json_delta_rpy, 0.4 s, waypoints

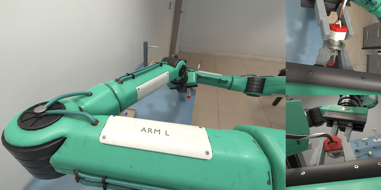R 507 108 1013, -77 55 33, 55 83 -9, 33. L 481 125 993, 19 -67 -72, -69 -62 39, 20. Camera 102 514 1353, 73 -30 -62, -39 -92 -1

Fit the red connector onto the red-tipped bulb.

{"right": {"position": {"x": 6.0, "y": -4.7, "z": -0.6}, "rotation": {"roll": 0.0, "pitch": 0.5, "yaw": 0.0}, "grip": 0.41}, "left": {"position": {"x": -1.3, "y": 0.6, "z": -0.9}, "rotation": {"roll": -0.1, "pitch": 0.0, "yaw": -0.2}, "grip": 0.00}}
